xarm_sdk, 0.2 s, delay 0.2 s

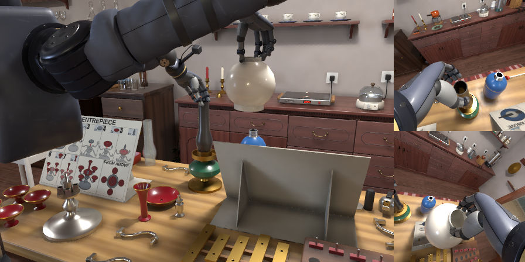R 560 -258 509, 3 6 -100, 97 -22 1, 49, tips 15 13 124, 21 76 125, 4 77 126, -13 70 122, -28 73 109. L 647 -23 338, 16 -40 -90, -93 -36 0, 56, tips 15 -11 125, 21 -83 126, 4 -82 125, -12 -82 122, -28 -85 109. Base. Camera -260 -712 571, 75 60 -29, 62 -78 -2
right.set_servo_cartesian([560.0, -258.3, 508.7, 179.3, -3.7, 77.1])
right.set_gripper_position(437)
right.move_thumb(15.0, 12.6, 124.4)
right.move_index(21.2, 76.3, 125.4)
right.move_middle(3.6, 77.5, 125.7)
right.move_ring(-12.6, 69.6, 121.7)
right.move_little(-27.7, 72.5, 109.3)
left.set_servo_cartesian([647.0, -22.6, 338.1, -179.9, -25.5, -68.9])
left.set_gripper_position(498)
left.move_thumb(15.3, -11.2, 124.8)
left.move_index(20.9, -82.5, 125.6)
left.move_middle(4.1, -82.3, 125.3)
left.move_ring(-12.4, -82.3, 121.5)
left.move_little(-27.9, -84.6, 109.2)
base.move(0.0, 0.0, 0.0)

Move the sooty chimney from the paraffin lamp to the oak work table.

right.set_servo_cartesian([559.4, -258.0, 509.6, 179.2, -3.8, 77.2])
right.set_gripper_position(307)
right.move_thumb(16.7, 39.6, 119.4)
right.move_index(20.4, 60.4, 122.3)
right.move_middle(4.6, 66.6, 123.2)
right.move_ring(-12.5, 68.4, 121.5)
right.move_little(-27.7, 72.4, 109.3)
left.set_servo_cartesian([646.2, -23.5, 320.5, -179.9, -25.6, -68.9])
left.set_gripper_position(476)
left.move_thumb(15.3, -12.8, 124.8)
left.move_index(20.9, -81.2, 125.6)
left.move_middle(4.1, -81.3, 125.3)
left.move_ring(-12.4, -81.9, 121.5)
left.move_little(-27.9, -84.7, 109.1)
base.move(-0.1, 0.0, 0.0)
